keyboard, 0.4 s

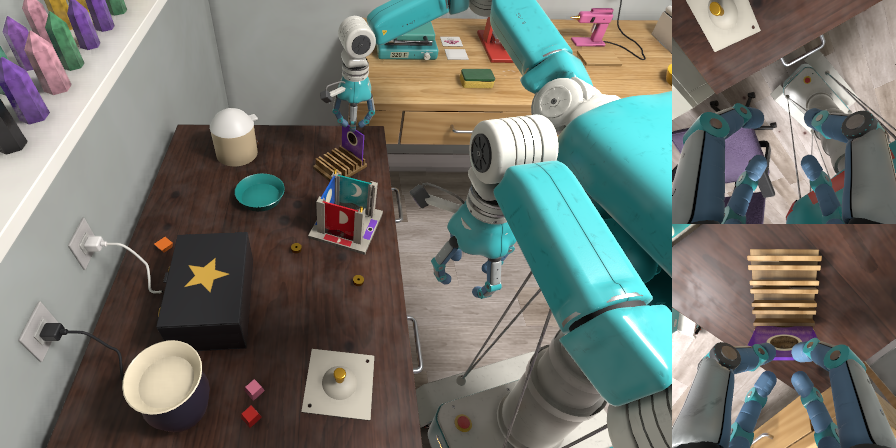R 48 650 943, 0 100 0, 6 0 100, 24, tips 0 -19 123, 18 0 124, 0 19 123, -19 0 123. L 189 512 385, 0 100 -1, -29 1 96, 49, tips 0 32 123, 31 0 123, 0 -31 123, -31 0 123. Camera 775, 1 73 68, 100 -1 0

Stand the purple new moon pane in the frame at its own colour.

R> a1 f16 w1 x10 thumb 0 5 1 index -5 0 1 middle 0 -4 0 ring 5 0 0
